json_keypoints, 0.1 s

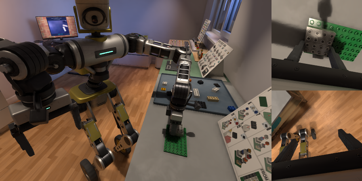R 331 -327 225, 0 0 -100, 0 -100 0, 110. L 454 114 26, 0 0 -100, 49 -87 0, 63. Base. Camera 658 -357 520, -60 61 -51, 71 70 1
{"right": {"points": [331.3, -327.1, 345.0, 331.3, -262.0, 225.0, 331.4, -392.0, 224.9]}, "left": {"points": [453.3, 114.3, 146.2, 473.5, 78.4, 26.2, 433.5, 150.6, 26.3]}, "base": [0.0, 0.0, 0.000]}

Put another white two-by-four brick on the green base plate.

{"right": {"points": [331.3, -327.0, 345.1, 331.3, -262.0, 225.1, 331.4, -392.0, 225.1]}, "left": {"points": [454.1, 114.8, 146.2, 477.2, 71.8, 26.2, 429.9, 157.1, 26.1]}, "base": [-0.3, 0.0, 0.000]}
